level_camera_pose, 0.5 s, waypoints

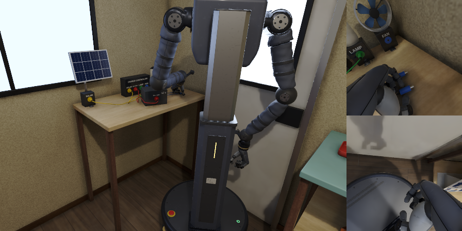R 389 806 1105, -62 78 -12, 76 63 14, 10, tips 17 29 106, 17 65 108, 7 43 74, -10 41 66, -22 39 59. L 77 522 1583, 29 94 19, 54 1 -84, 10, tips 18 -29 107, 18 -65 107, 6 -43 74, -10 -40 66, -21 -39 60. Base. Camera 1319, 1 40 92, 100 -3 0
R597701526438578488576563514010t500500500i500500500m500500500r500500500l500500500 L519630646529594519554501416010t500500500i500500500m500500500r500500500l500500500 B500500500

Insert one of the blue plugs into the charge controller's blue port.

R597701526438578488576563513011t499500500i500500499r500500499l501500500 L519631646529594519554500416005t499495500i500505500m500500501
